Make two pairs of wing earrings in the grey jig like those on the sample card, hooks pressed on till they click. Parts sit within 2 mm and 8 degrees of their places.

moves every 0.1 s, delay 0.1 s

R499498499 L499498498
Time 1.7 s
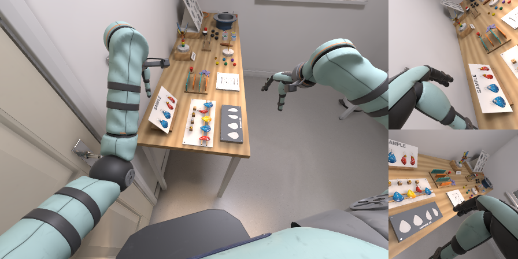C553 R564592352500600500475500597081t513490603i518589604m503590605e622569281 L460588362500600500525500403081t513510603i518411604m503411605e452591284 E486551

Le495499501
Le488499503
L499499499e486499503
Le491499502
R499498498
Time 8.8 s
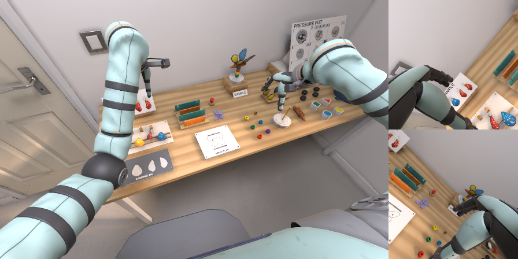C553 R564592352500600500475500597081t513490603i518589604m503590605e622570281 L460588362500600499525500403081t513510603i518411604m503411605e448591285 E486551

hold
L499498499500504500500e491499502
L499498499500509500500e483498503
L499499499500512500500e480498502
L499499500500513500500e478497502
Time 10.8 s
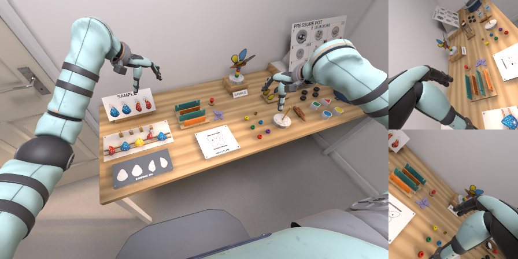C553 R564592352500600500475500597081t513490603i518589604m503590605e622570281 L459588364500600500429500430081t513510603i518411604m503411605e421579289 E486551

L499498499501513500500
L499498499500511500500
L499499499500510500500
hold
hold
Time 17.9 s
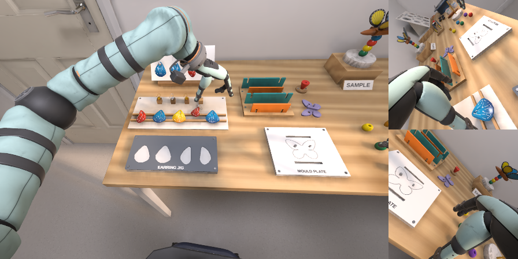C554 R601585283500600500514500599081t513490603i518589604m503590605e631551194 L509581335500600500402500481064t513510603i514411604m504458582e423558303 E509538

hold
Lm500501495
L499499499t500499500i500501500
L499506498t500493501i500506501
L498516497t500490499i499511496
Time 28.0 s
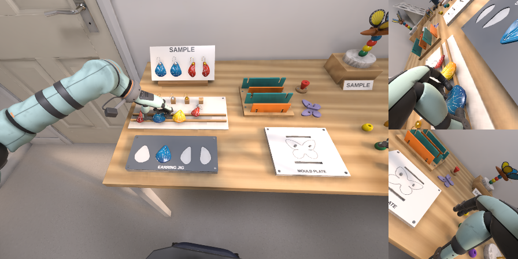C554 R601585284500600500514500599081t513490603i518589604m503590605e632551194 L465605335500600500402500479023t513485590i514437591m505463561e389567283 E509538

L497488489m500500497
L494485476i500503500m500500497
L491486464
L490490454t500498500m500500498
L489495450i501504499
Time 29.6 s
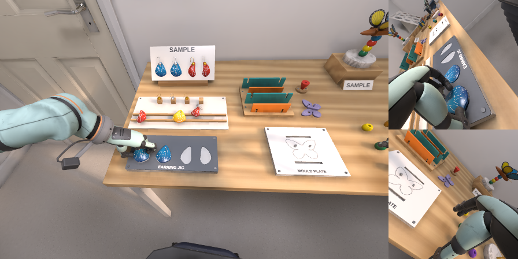C554 R601585284500600500514500599081t513490603i518589604m503590605e632551194 L457602301500600500402500479022t513485591i514438592m505463556e371552261 E509538

L500503500
L500502499
L499501499
L499501499
hold
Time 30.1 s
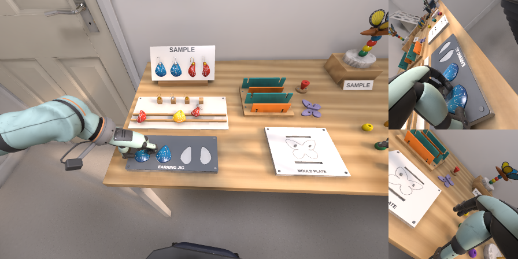C554 R601585284500600500514500599081t513490603i518589604m503590605e632551194 L457604301500600500402500479022t513485591i514438592m505463556e371554262 E509538

L500499499
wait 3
Lt500499500i500501500
Lt500501500i500499500
Lt500502500i500498500
Lt500503500i500497500
Lt499503500i500497500
Lt498505500i499493500m500500501
Lt498505500i499493500m500500503
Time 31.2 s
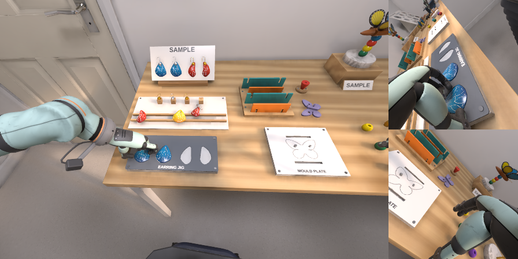C554 R601585284500600500514500599081t513490603i518589604m503590605e632551195 L457604301500600500402500479025t513487591i514436591m505463556e371554262 E509538

Lt498505500i498493500m500500505
Lt501504500i499497500
Li499500500m500500503
L499499499i500502500
L499498500m500500501
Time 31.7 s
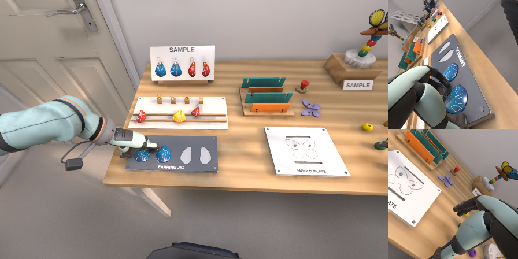C554 R601585284500600500514500599081t513490603i518589604m503590605e632551195 L457604301500600500402500479034t511492591i513429591m505463561e371554262 E509538

L498492503500501500500t501500500
L498485509500503500500t501499500
L495483522500505500500t500498500
L492484535500508500500
L491489544500509500500t500498500
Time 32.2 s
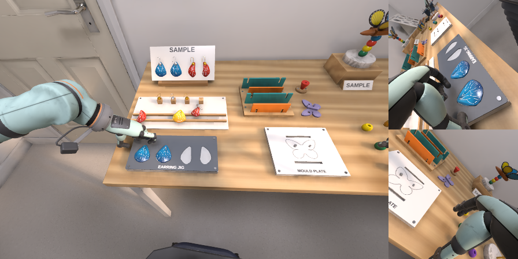C554 R601585284500600500514500599081t513490603i518589604m503590605e632551195 L455597311500600500401500487032t513491591i513431591m505463562e374554267 E509538

L490494547501510500500
L490499545501510500500
L492502539501509500500
L494506527501508501500
L496508516501507501500
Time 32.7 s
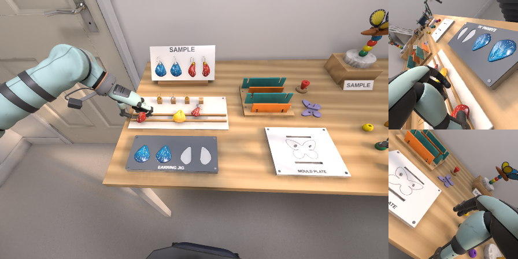C554 R601585284500600500514500599081t513490603i518589604m503590605e632551194 L451597332501600499400501504031t513490591i513431591m505463562e383560277 E509538

L498504508501504500500
L499500502
hold
hold
L499506499t501496499i501505500
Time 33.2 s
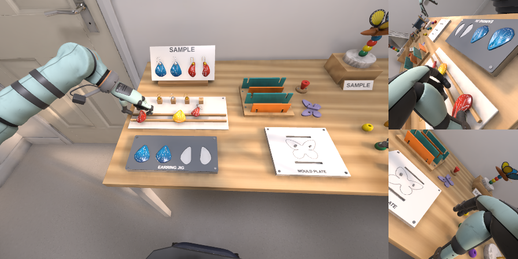C554 R601585284500600500514500599081t513490603i518589604m503590605e632551194 L450599335500600500400500509031t513490591i513431591m505463562e386563281 E509538

L499513499
L500512499t501496499
L500508499t500497500
Lt500499500
L500500499i500502500
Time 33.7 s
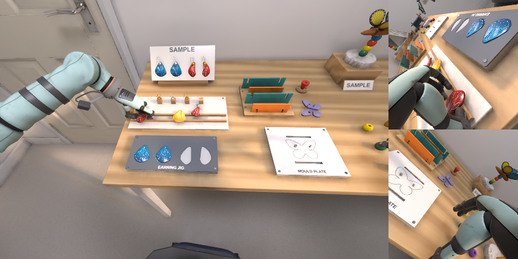C554 R601585284500600500514500599081t513490603i518589604m503590605e632551194 L450605335500600500400500509024t514486590i514435591m505463562e386565280 E509538

Lt500499500i500503500m500500498
Li500503500m500500497
Lm500500501
L499499499t500496500i500504500
Li500504501
Li500504501
Lt501497500i501504501
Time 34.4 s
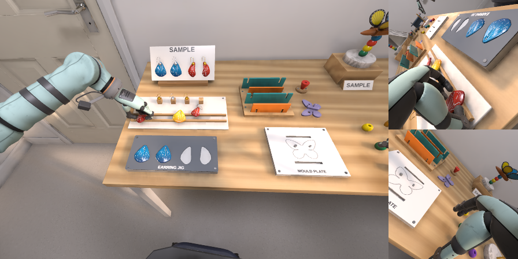C554 R601585284500600500514500599081t513490603i518589604m503590605e632551194 L450605335500600500400500509017t513482590i514441591m505463563e386566280 E509538

Lt501497500i501505500
Lt501497500i501505500
Lt500501500i500501500
Lt500498499i500502499m500500498
Lm500500497
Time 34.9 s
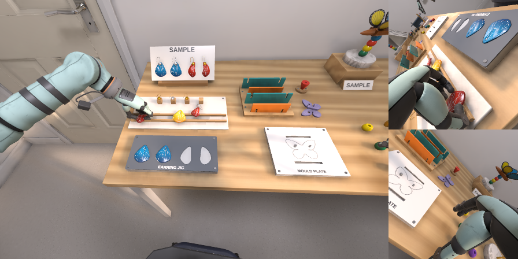C554 R601585284500600500514500599081t513490603i518589604m503590605e632551194 L450605335500600500400500509014t514481591i515444592m505463563e386566280 E509538

L500499499t500496499i500503499
L504495496t500497499m500500497
L510490492m500500497
L522487483t500498499
L533488475
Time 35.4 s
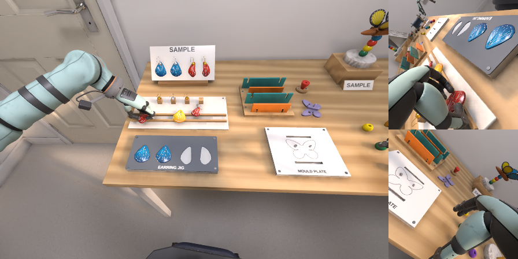C554 R601585284500600500514500599081t513490603i518589604m503590605e632551194 L454602333500600500400500509013t514479591i514443592m505463558e386565280 E509538

L540490470i501505498m500500498
L543492468
L544495467
L545497467
L545498466
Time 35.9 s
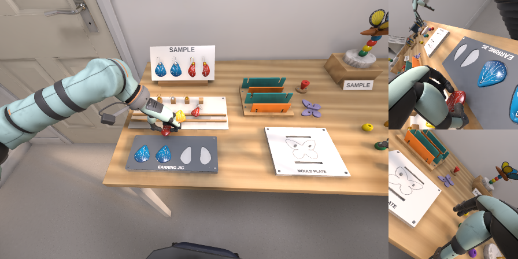C554 R601585284500600500514500599081t513490603i518589604m503590605e632551194 L477599316500600500400500509013t514479591i514444592m506463556e390565284 E509538

L544499467
L541501469e530512516
L536503473e529513514
L527505479e523511509
L517506486
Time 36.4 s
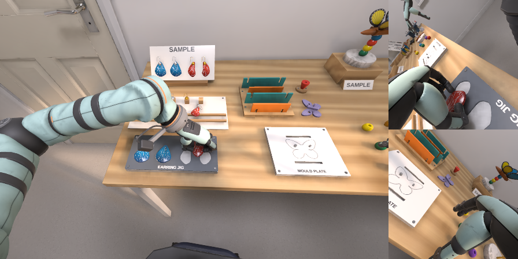C554 R601585283500600500514500599081t513490603i518589604m503590605e631551194 L499600300500600500400500509013t514479591i514444592m506463556e404569293 E509538

L508503492
hold
hold
hold
L499501500500502500500
L498503500500503500500
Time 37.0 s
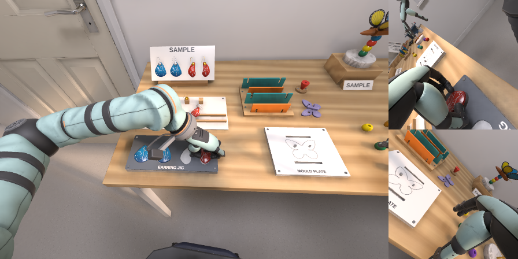C554 R601585284500600500514500599081t513490603i518589604m503590605e631551194 L502602298500600500400500509013t514479591i514444592m506463556e409572295 E509538

L498503499500503500500
L499502499500501500500
L499501499
L499500499
hold
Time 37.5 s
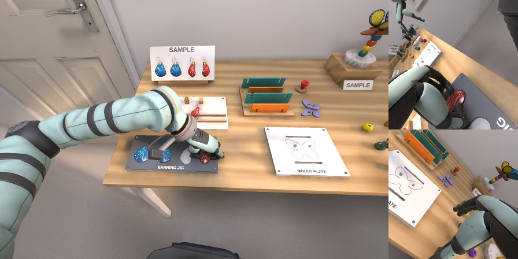C554 R601585284500600500514500599081t513490603i518589604m503590605e631551194 L502604298500600500401500512013t514479591i514444592m506463556e408573294 E509538

hold
Lt499499499i500502499
Lt500500499i500500501
Lt500501500i500499500
Lt500502500i500498500
Lt500503500i500497500
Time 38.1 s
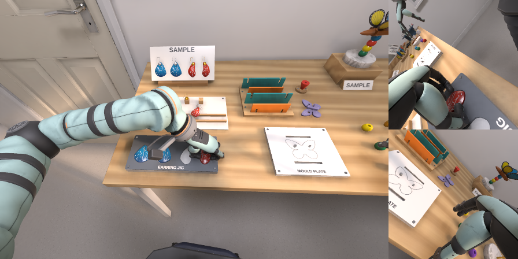C554 R601585284500600500514500599081t513490603i518589604m503590605e631551194 L502604298500600500401500512014t514480590i514443592m506463556e408573294 E509538

Lt500504500i500496500
Lt499505500i499492500m500500503
Li498492500m500500504
Lt499502500i498493500m500500505
Li499495500m500500504
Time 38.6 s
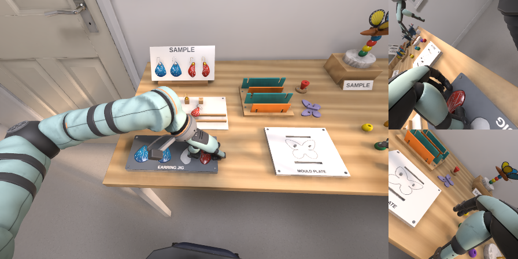C554 R601585284500600500514500599081t513490603i518589604m503590605e631551194 L502604298500600500401500512023t514486591i513436591m506463559e408573294 E509538

hold
Li499499500
L499495501
L498489505499500500500i500501501m500500501
L497485514497499501500i500503500
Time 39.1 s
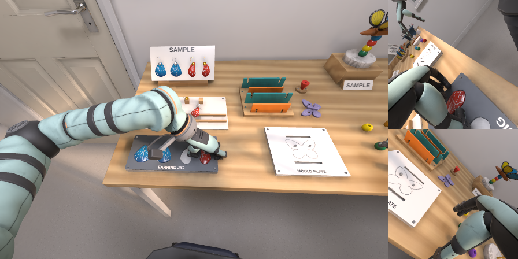C554 R601585284500600500514500599081t513490603i518589604m503590605e631551194 L502603299500600500401500512025t513486590i513432591m506463562e408572295 E509538

L495484526495498501500
L493486537494497501500
L492490543494497501500i500501500
L492494546493497500500
L492497546493497500500
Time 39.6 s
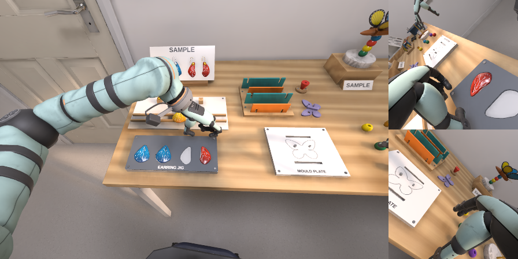C554 R601585284500600500514500599081t513490603i518589604m503590605e631551194 L499597314498599490400499509024t513486590i513435591m505464563e410566297 E509538

L492499543494497501500
L493502538494497501500
L494505530495497501500
L495507520496497501500
L497506511497498500500
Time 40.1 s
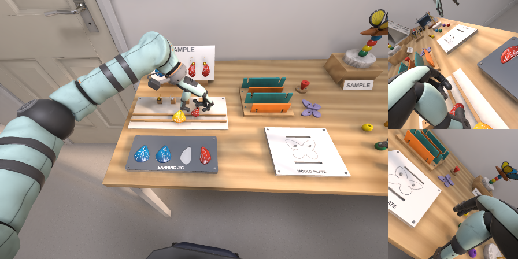C554 R601585283500600500514500599081t513490603i518589604m503590605e631551194 L496598337499597476400499503024t513486590i513436591m505464563e421564301 E509538

L498502504499499500500
hold
hold
hold
L499506499
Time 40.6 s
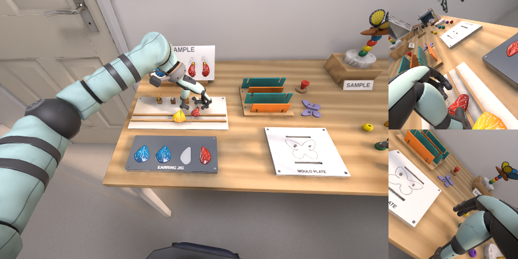C554 R601585283500600500514500599081t513490603i518589604m503590605e631551194 L495599339499596474400499501024t513486590i513436591m505464563e422565302 E509538

L499513499
L499512499
L499508499
hold
L500500498
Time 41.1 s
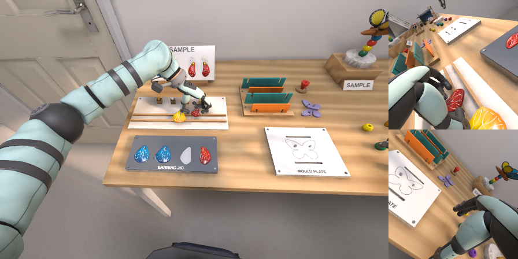C554 R601585283500600500514500599081t513490603i518589604m503590605e631551194 L495605339499596474400499501024t513486590i513436591m505464563e422568301 E509538

hold
hold
Lt500498500i500503500
Lt501496500i501505500
hold
Lt501497500i501504500
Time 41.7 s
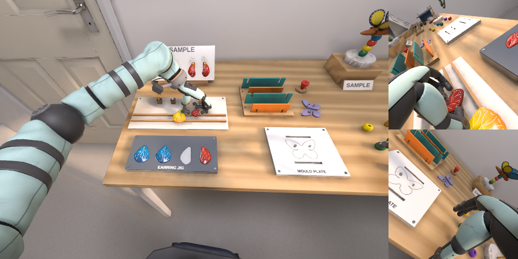C554 R601585284500600500514500599081t513490603i518589604m503590605e631551194 L495605339499596474400499501019t513483590i514440591m505464563e422568301 E509538

Li500504500
Lt500498500i500504500
Lt500497501i500504501
Lt500496501i500504501
Lt500501500i500501500
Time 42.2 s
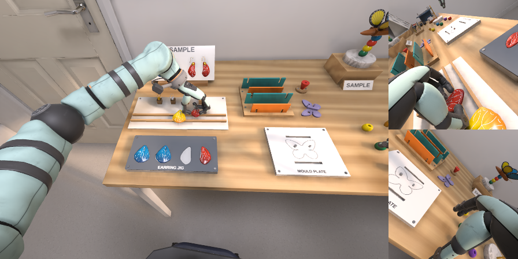C554 R601585284500600500514500599081t513490603i518589604m503590605e631551194 L495605339499596474400499501014t514481590i514444591m506464563e422568301 E509538

Lt500498499i500502499m500500498
Lm500500497
L498499499t501496499i501503499
L498498498m500500497
L499497497t500498499m500500497
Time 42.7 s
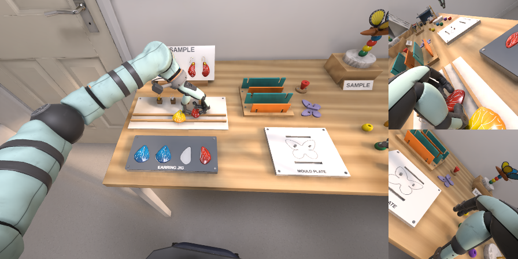C554 R601585284500600500514500599081t513490603i518589604m503590605e631551194 L495605339499596474400499501013t514479590i515444592m506463560e422568301 E509538

L499496495
L499494494
L499492493m500500498
L498489491501500500500
L497487487503500500500
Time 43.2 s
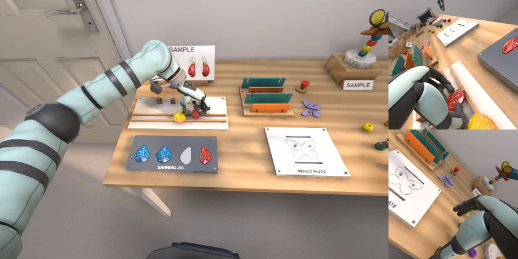C554 R601585283500600500514500599081t513490603i518589604m503590605e631551194 L495602336498597475400499501013t514479590i515444592m506463556e419567300 E509538

L494487473505500499500
L492489458506500499500
L490493449508500499500
L490497446508500499500
L490501449508500500500
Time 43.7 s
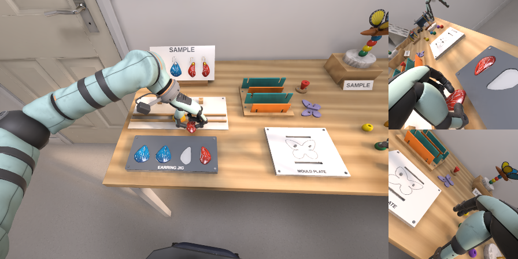C554 R601585284500600500514500599081t513490603i518589604m503590605e632551194 L491598314500599488400500501013t514479590i515444592m506463556e402566293 E509538

L491505454508500500500
L494508465507500499500e485509487
L496508477505500499500
L498505489
hold
